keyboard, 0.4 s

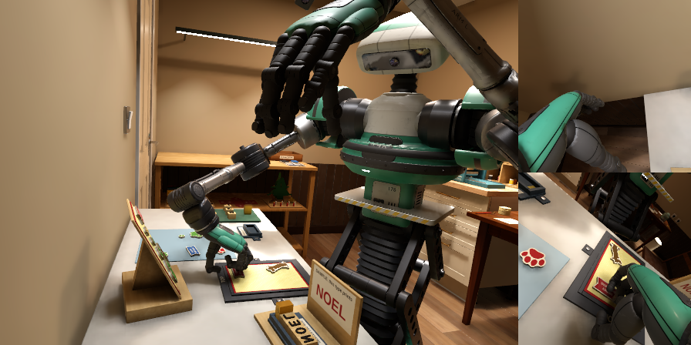R -46 374 699, 1 100 0, 97 -1 26, 20, tips 16 23 106, 17 71 106, 6 43 74, -10 40 66, -22 39 60. L 48 2 333, -1 100 1, 72 0 70, 96, tips 15 12 123, 21 -106 124, 4 -106 125, -13 -107 122, -28 -104 102. Base. Camera 382, 1 17 99, 100 -8 0

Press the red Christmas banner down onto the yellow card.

R> r11
